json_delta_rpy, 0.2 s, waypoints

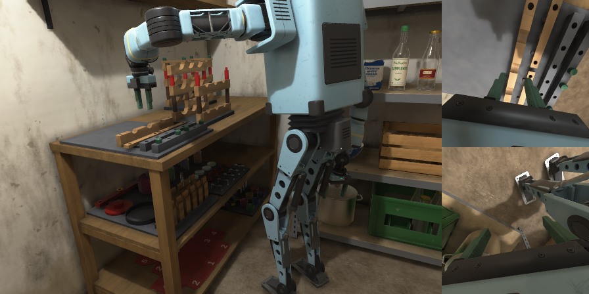R -27 -262 432, 6 13 -99, 31 94 14, 110. L 362 545 977, 0 -1 -100, -91 -41 0, 41. Base. Camera -734 999 1172, 76 -57 -32, -61 -79 -4

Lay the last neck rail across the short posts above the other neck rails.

{"right": {"position": {"x": 0.3, "y": -0.3, "z": 0.5}, "rotation": {"roll": 0.0, "pitch": -0.2, "yaw": -0.2}}, "left": {"position": {"x": 0.0, "y": 0.0, "z": -30.0}, "rotation": {"roll": 0.4, "pitch": -0.8, "yaw": -0.2}}, "base": {"forward": -0.5, "left": 0.5, "turn_left": 0.0}}
